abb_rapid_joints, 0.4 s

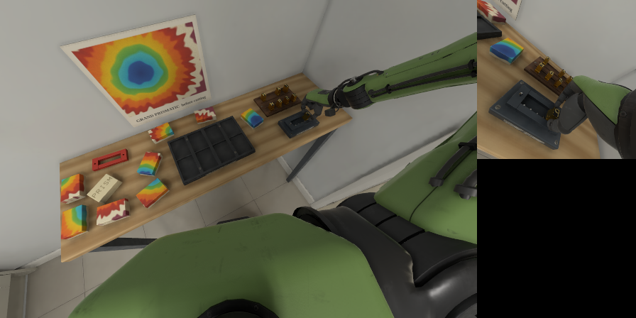R joints -46 124 107 -8 109, 511 -375 49, 7 -6 -100, 96 28 5, 17, tips 16 25 124, 15 70 125, 6 43 71, -10 41 64. Torso joints 666. Base. Head -11 63. Camera 112 -12 541, 45 -9 -89, -19 -98 0
MoveAbsJ [-45.7,124.1,106.7,-8.3,108.9], vmax, fine, tool0;
g_MoveTo 16.6;
Set_thumb [15.5,24.7,124.1];
Set_index [15.1,69.5,125.2];
Set_middle [6.4,43.1,71.3];
Set_ring [-9.8,41.0,63.7];
Set_torso [666.0];
Set_base [0.0,0.0,0.0];
Set_head [-10.9,62.8];

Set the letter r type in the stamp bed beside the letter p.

MoveAbsJ [-43.7,121.3,107.3,-8.0,107.0], vmax, fine, tool0;
g_MoveTo 16.8;
Set_thumb [15.7,25.2,124.1];
Set_index [14.9,69.4,125.2];
Set_middle [6.5,43.7,74.2];
Set_ring [-9.9,40.6,65.6];
